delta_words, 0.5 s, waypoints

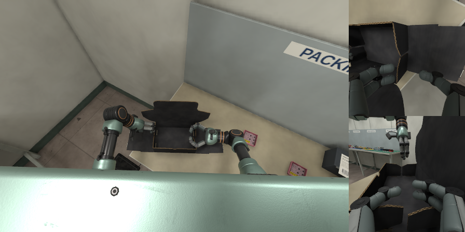R 79 750 285, -98 16 15, 13 -11 99, 20, tips 0 -19 129, 12 18 131, -12 18 131. L -145 740 304, 39 92 8, -92 39 6, 45, tips 0 32 130, 12 -31 131, -12 -30 130. Base. Head 2 62. Camera 1629, 0 88 47, 100 0 0

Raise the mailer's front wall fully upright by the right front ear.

R down 9 near 5 tipleft 1 open 1t500499501i500500500m500500500 L left 94 down 37 near 14 tipnear 5 tipleft 12 open 1t500500499i500499500m500499500
